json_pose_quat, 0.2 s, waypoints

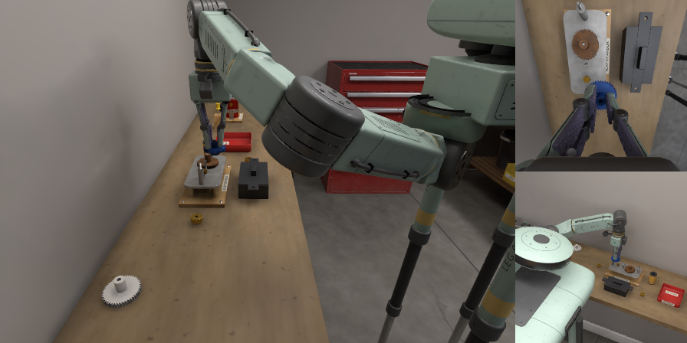R 670 -111 158, 1 0 -100, -100 0 -1, 14. Base. Camera 570 534 406, 0 -89 -46, -100 0 1
{"arm": {"position": [0.670, -0.111, 0.158], "rotation": [0.002, -0.707, 0.707, -0.004], "gripper": 0.014}, "base": [0.000, 0.000, 0.000]}

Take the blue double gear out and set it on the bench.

{"arm": {"position": [0.641, -0.077, 0.135], "rotation": [-0.001, -0.707, 0.707, 0.000], "gripper": 0.008}}
